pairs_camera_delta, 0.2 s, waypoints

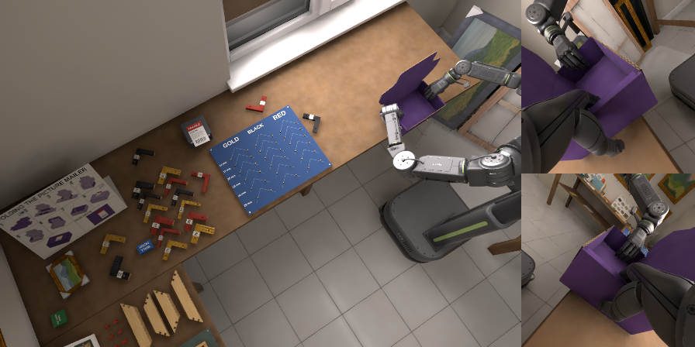R 863 -381 1873, -10 38 92, -84 46 -28, 4, tips 13 31 103, 18 47 105, 4 48 103, -10 48 102, -22 50 92. L 660 -254 1843, -6 36 93, -81 53 -26, 46, tips 13 -11 105, 17 -69 106, 3 -71 105, -11 -69 102, -23 -70 92. Base. Camera 2444, -1 -32 -95

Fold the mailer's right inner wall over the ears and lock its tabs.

R: position x=+1 y=+4 z=+14 rotation rx=+1.2 ry=+2.1 rz=-0.7 grip=-4 thumb thumb_x=+1 thumb_y=+15 thumb_z=-5 index index_x=-1 index_y=-8 index_z=-3 middle middle_x=+0 middle_y=-3 middle_z=-1 ring ring_x=+0 ring_y=-4 ring_z=-2 little little_x=+0 little_y=-4 little_z=-1 | L: position x=-2 y=+1 z=-4 rotation rx=-0.2 ry=+0.2 rz=-0.1 grip=-8 thumb thumb_x=+0 thumb_y=-4 thumb_z=+0 index index_x=+0 index_y=+5 index_z=+0 middle middle_x=+0 middle_y=+5 middle_z=+0 ring ring_x=+0 ring_y=+5 ring_z=+0 little little_x=+0 little_y=+4 little_z=+0 | base forward=+0 left=+0 turn_left=+0.0
